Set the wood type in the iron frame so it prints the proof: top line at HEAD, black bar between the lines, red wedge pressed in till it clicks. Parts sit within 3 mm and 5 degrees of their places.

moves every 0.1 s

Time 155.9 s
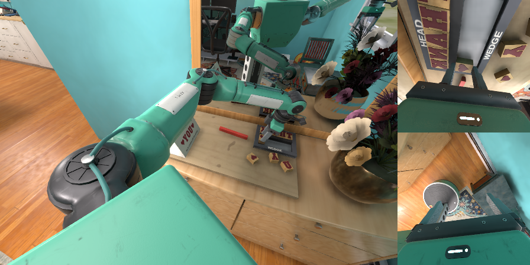C544 R632568193499600501564501423110e594517103 L579639386475596509463499407041e501562369 E550544

L499500500501500499508
hold
hold
L500499498
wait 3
L500497498
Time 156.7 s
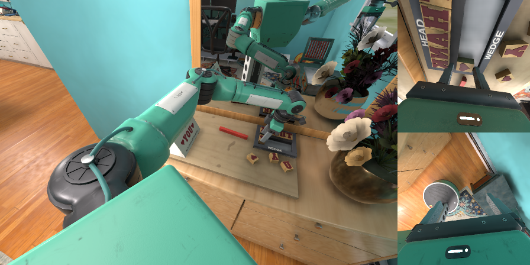C544 R632567193499600501564501423110e593517103 L579639386476597510463500407049e500562369 E550544

L500493498
L500489497500499500500
L500487494499498499505
L505488484499495497500
L510491473498490494500
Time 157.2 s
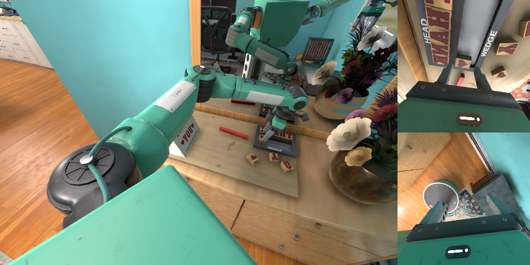C545 R632567193499600501564501423110e594517103 L580634384477597508467500406054e499560370 E550544

L517496457497483490500e500506499
L520499447497479487500e499508500
Re507486512 L523500442498478485500e500511499
L522501445499478486500e503512498
L518503454500482488500
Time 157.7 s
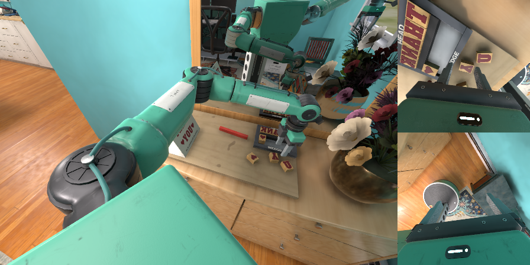C544 R632567193499600501564501423110e593517103 L590632358499600501502501400054e498562370 E550544

L513506464500487491500
L509505476500491494500
L505504486500495497500
L501502493500498498500
L500501496500499499500
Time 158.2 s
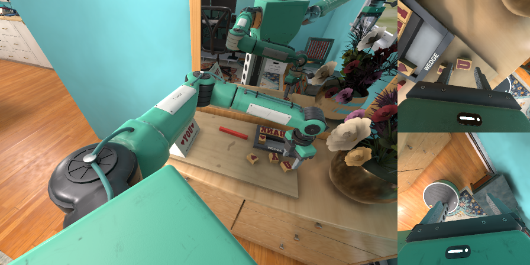C544 R632568193499600501564501423110e593517103 L594635347509600502516500401054e499564370 E550544

hold
hold
hold
L500501499
L500503499
L500508499
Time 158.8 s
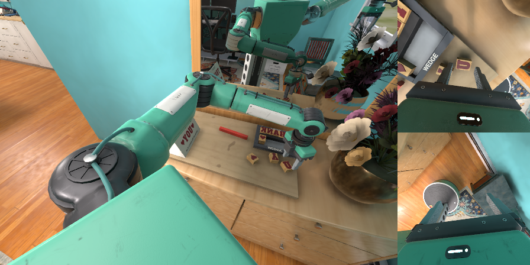C544 R632568193499600501564501423110e593517103 L594636347510600501517500401054e500565370 E550544

L499512499
L499513498
L500511498
L500508498
L500504499
